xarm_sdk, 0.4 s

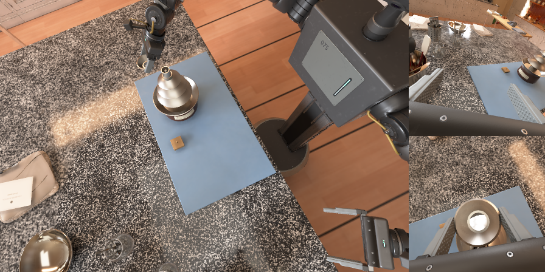R 696 -358 398, 54 -7 -84, -13 -99 0, 73. L 421 432 405, 80 -47 -37, -48 -87 7, 110. Camera 655 245 1031, -6 -33 -94, -91 41 -8
right.set_servo_cartesian([695.5, -357.9, 397.7, 179.8, -32.9, -7.1])
right.set_gripper_position(563)
left.set_servo_cartesian([421.1, 432.3, 405.0, 169.4, -67.6, -19.0])
left.set_gripper_position(850)

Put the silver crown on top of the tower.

right.set_servo_cartesian([640.1, -333.7, 388.6, 180.1, -32.4, -7.2])
right.set_gripper_position(485)
left.set_servo_cartesian([420.9, 432.0, 404.8, 169.4, -67.6, -18.9])
